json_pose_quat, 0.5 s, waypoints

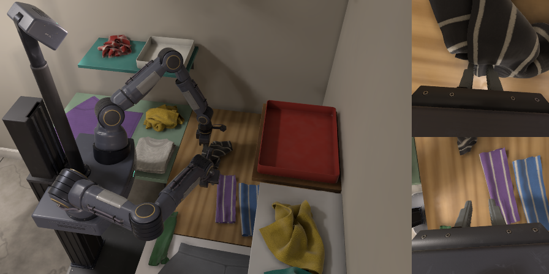R 499 64 910, 3 42 -91, 100 -5 1, 31. L 433 390 764, 0 0 -100, 1 -100 0, 22. Base. Camera 681 -927 2154, -13 70 -70, 99 16 -2
{"right": {"position": [0.499, 0.064, 0.910], "rotation": [0.145, -0.708, -0.673, -0.158], "gripper": 0.031}, "left": {"position": [0.433, 0.390, 0.764], "rotation": [0.001, 1.000, 0.007, 0.001], "gripper": 0.022}, "base": [0.000, 0.000, 0.000]}

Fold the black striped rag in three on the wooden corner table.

{"left": {"position": [0.434, 0.386, 0.762], "rotation": [0.001, 1.000, 0.007, 0.000], "gripper": 0.016}}
